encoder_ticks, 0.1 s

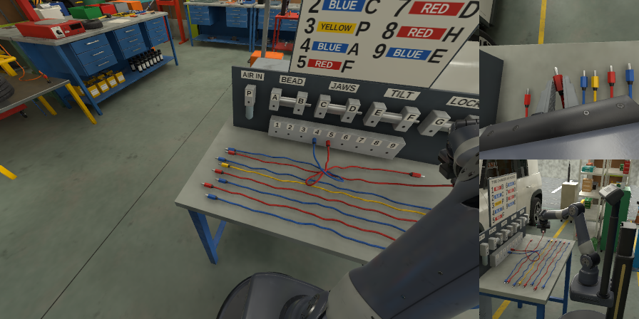R joints 29 30 74 -31 54 58, 510 -358 95, 15 -56 -82, -96 -28 1, 16. Torso joints 325. Base. Camera 17 176 531, 66 20 -73, 29 -96 0
2382,2395,2887,1700,2658,2705,16,325,0,0,2048

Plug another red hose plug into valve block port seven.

2396,2356,2908,1761,2618,2561,0,325,0,0,2048
